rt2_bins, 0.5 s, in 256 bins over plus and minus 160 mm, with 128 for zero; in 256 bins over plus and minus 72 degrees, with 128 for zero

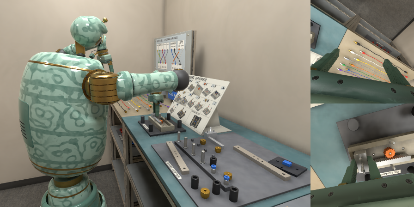R 506 -31 59, 0 0 -100, -34 -94 0, 27. L 379 299 273, 21 0 -98, -1 100 0, 110. Base. Camera -214 -864 388, 63 74 -24, 76 -65 0

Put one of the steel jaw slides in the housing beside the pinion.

0 128 128 120 128 128 128 254 128 128 128 128 128 128 0 128 128 128
